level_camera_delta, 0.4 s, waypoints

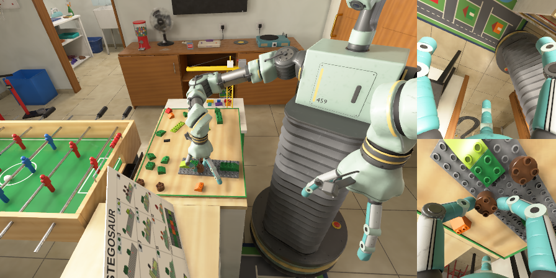R -58 661 639, -2 100 0, 99 2 15, 92, tips 0 -25 146, 20 13 146, -98 56 127. L 262 403 257, 0 100 0, -78 0 62, 142, tips 0 82 147, 71 -41 147, -71 -41 147. Base. Camera 708, -3 62 78, 100 5 0

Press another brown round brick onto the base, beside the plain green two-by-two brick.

R501509500500500501485t500506498i495492497m500500500 L500500500
